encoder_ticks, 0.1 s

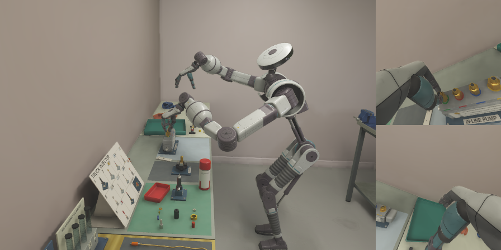R joints 122 53 -70 110 65 -97 63, 744 -250 407, 0 0 -100, 97 -23 0, 119, tips 21 -14 152, 30 130 154, 6 130 155. L joints 86 31 -52 100 28 -96 60, 837 123 167, 4 2 -100, -97 -24 -4, 0, tips 21 -46 152, 24 -74 154, 9 -56 78. Torso joints 437. Base. Camera 589 2071 834, 5 -95 -31, -100 -6 2
3433,2655,1250,3295,2792,948,2769,119,21,-14,152,30,130,154,6,130,155,3024,2396,1459,3184,2369,961,2725,0,21,-46,152,24,-74,154,9,-56,78,437,0,0,2048

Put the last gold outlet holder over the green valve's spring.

3433,2655,1250,3294,2792,949,2768,119,21,-14,152,30,130,154,6,130,155,3022,2396,1458,3183,2366,965,2725,0,24,-60,148,26,-59,149,9,-56,78,437,0,0,2048
